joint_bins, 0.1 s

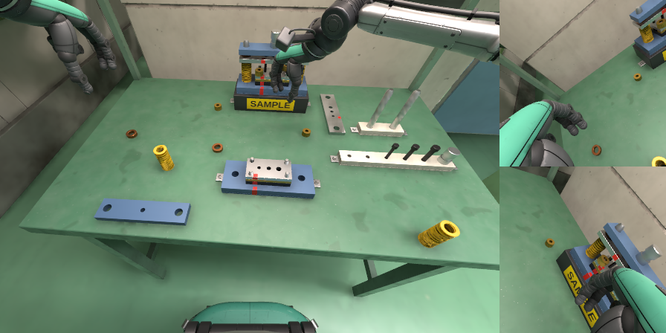R joints 104 38 -96 86 81 -53 24, 622 -89 155, 1 0 -100, 87 49 0, 38, tips 15 21 124, 23 74 125, 6 73 125, -10 40 66, -21 39 59. L joints 96 71 -67 113 -106 82 -140, 516 286 261, -1 1 -100, -100 0 1, 71, tips 15 -4 124, 24 -89 125, 6 -89 125, -10 -40 66, -21 -39 59. Torso joints 236. Base. Head 0 44. Camera 137 -1 460, 62 0 -79, 0 -100 0

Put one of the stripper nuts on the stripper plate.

128 128 128 128 128 128 128 101 128 128 128 128 128 128 128 128 128 128 128 128 128 128 128 128 128 128 128 128 128 128 187 128 128 128 128 128 128 128 128 128 128 128 128 128 128 128 128 140 132 135 128 128
